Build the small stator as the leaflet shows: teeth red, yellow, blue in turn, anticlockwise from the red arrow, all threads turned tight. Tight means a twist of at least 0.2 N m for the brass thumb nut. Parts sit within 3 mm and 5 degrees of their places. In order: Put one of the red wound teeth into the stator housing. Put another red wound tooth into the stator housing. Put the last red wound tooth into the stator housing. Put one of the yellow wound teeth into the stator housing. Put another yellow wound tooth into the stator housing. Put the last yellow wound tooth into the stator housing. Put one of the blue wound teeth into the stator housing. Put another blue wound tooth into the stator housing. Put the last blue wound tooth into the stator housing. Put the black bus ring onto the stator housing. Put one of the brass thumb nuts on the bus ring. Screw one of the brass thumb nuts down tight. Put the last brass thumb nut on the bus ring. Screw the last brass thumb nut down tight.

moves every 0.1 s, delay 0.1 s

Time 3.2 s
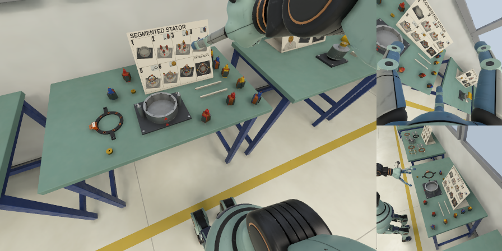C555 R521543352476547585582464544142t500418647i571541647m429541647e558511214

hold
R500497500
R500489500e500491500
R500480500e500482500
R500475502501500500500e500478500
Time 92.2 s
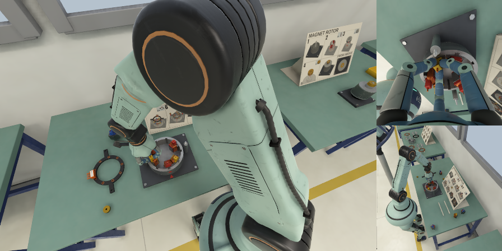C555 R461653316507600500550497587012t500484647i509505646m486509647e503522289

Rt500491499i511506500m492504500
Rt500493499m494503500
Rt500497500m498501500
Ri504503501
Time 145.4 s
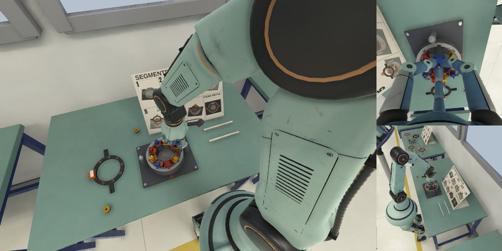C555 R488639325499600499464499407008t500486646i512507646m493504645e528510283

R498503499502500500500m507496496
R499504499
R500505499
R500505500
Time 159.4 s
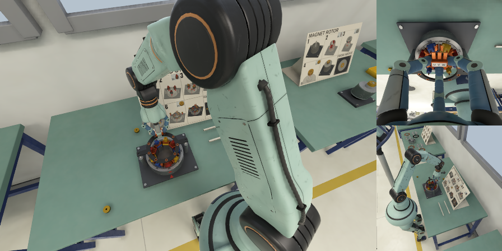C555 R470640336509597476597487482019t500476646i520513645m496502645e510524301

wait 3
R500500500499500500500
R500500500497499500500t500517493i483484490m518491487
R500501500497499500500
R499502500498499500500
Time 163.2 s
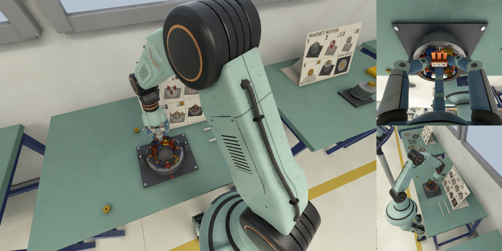C555 R469647336510595471597485483019t500476645i521512645m496502645e507529306

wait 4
R500501500t500514495i484487492m512493492
Rt500499502i499496501m493504503
Rt500471507i521509506m466520508
Rt500454505i540522504m446531505
R500502500500500500500t500450499i542524502m446531501
R500502500t500467495i534520498
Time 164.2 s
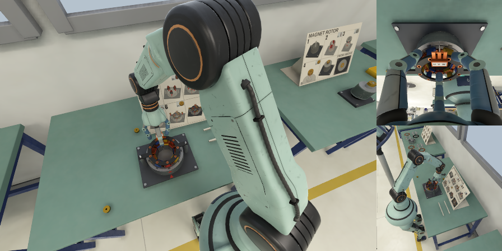C555 R469647336510595471597485483086t500442653i543524652m460523654e507529306

Rt500484495i520512495m477513494
hold
Rt500497499m493504497
hold
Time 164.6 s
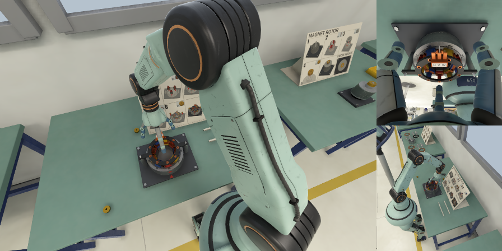C555 R469647336510595471597485483142t500419647i570540647m430540648e507529306

R500498500t500511500i491495499m508495499
R500494500t500513500i490495500m510494500
R500486499t500511499i491495499m509495499
R500476498500498501500t500507499i491495499m509495499
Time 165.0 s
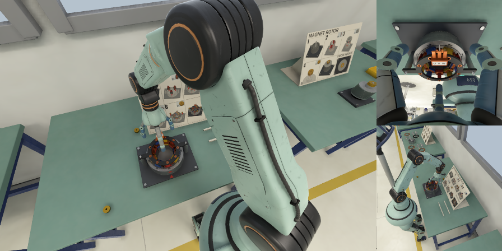C555 R469645336509595471597485483127t500429647i562536647m438536647e508528305

R497475495500492503500t500506500i490495500m509495500
R491483490500483505500t500505500i490494500m510494500
R485492483499474507500t500506500i489494500m510494500
R481497477499465510500t500507500i490494500m510494500
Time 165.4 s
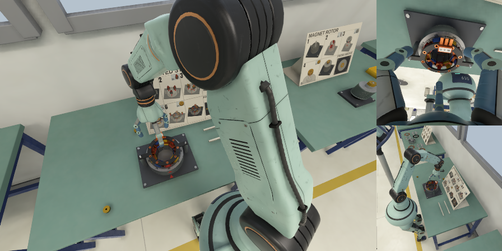C555 R467637332509596473600491501106t500436647i551530647m448530647e510524300

R478499474500458512500t500508500i490494500m510494500
R477499472500456512500t500508500i489494497m510494498
R477500471500456512500t500508500i490494494m510494494
R477500471500455511500t500508500i490494490m510494490
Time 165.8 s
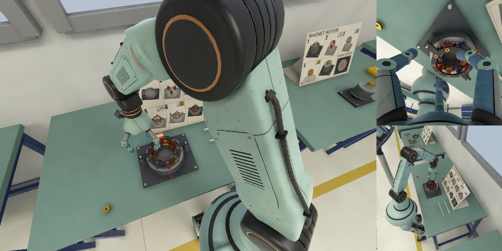C555 R456636319507598479574509566077t500447647i537521644m462521645e507521292

R478500471500455510500t500509500i489494489m511494488
R478500471500455510500t500511495i490494492m510494491
R478500471501455509500t500512491i495497495m508496495
R479499470501455508500t500512488i498499498m503499498
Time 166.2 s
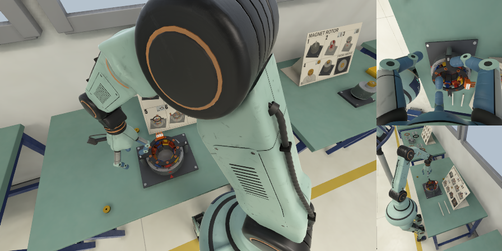C555 R447636308506599484521515597053t500458644i526515634m474515633e505520287

R479500470501455508500t500513490i497498499m503499499
R479500470501455507500t500510494m502499500
R479502470501455506500t500505500i498499499m502499499
R478506469502455506500t500498503i494497497m507496497
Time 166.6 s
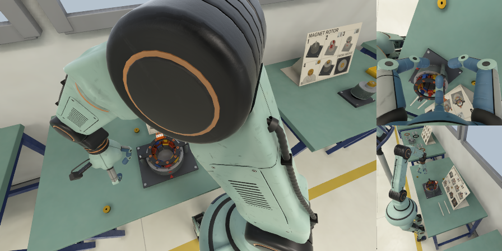C555 R438636295504599490453511588038t500472633i523513632m477514632e501520280

R479514470502455506500t500496501i500500501m500499500
R480523469502455505500t500500498m499500501
R480530469502455504500t500504497i502501502
R480533469503456503500
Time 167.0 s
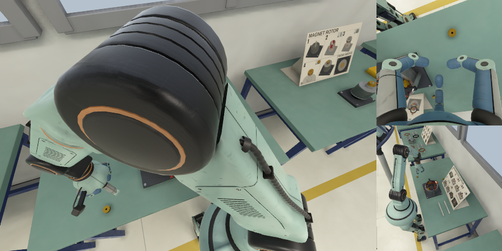C555 R429644282502600495407504538037t500470634i522513633m478512632e494523274

R482536471503458503500
R486535476502466502500
R490533484501476502500
R494529492501487501500
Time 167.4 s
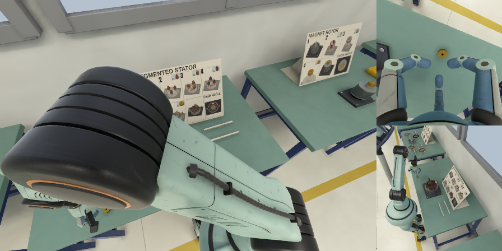C555 R422659270501600499402501482036t500474632i522513633m478513632e482532269

R498523497
R500513499500499501500
R500506500
hold
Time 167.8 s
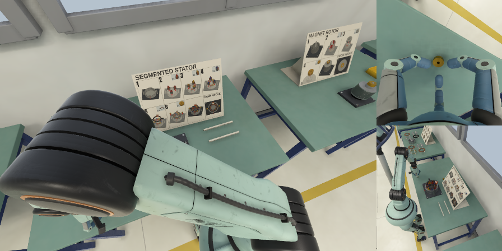C555 R421668269500600500404500473036t500474632i522513633m478513632e477538268

hold
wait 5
R500502501
R500505501
R500508501500501500500
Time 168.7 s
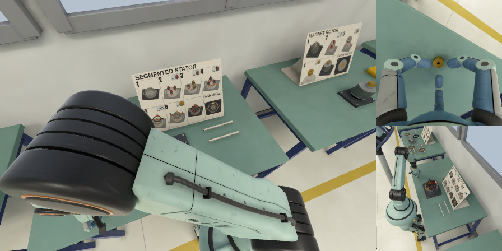C555 R421668269500600500404500474036t500474632i522513633m478513632e477538268

R500510501
R500511501
R500511500
R500508500
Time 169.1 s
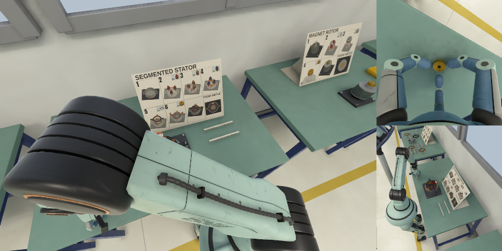C555 R421672269500600500403500475036t500474632i522513633m478513632e475540268

R500505500
hold
hold
hold
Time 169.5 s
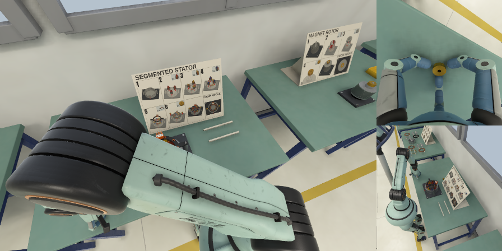C555 R421675269500600500403500475036t500474632i522513633m478513632e473542268

Rt500505500i495497500m504498500
hold
Rt500505500m504498500
Rt500503500i495497500m504498500
Rt500503500i495497500m504498500
